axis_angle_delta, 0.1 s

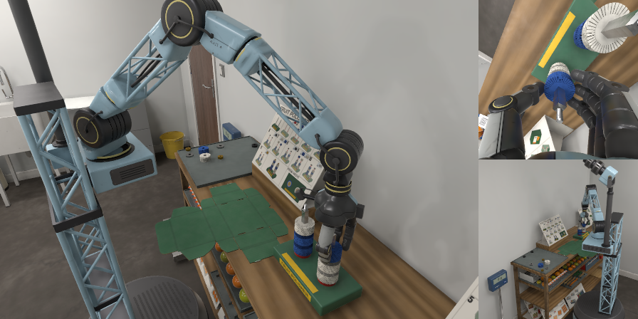R 429 -676 164, 0 0 -100, 93 37 -1, 52, tips 0 -37 176, 30 30 177, 0 39 178, -30 30 177. Base. Camera -86 -1053 740, 48 75 -45, 83 -56 -5

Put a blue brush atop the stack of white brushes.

position: 0.0 0.0 0.1; rotation: 0.04 0.01 -1.00 0.5; gripper: 3.8; thumb: 0.0 0.1 0.0; index: 0.0 0.0 0.0; middle: 0.0 0.0 0.1; ring: 0.0 0.0 0.0
base: 0.0 0.0 0.0
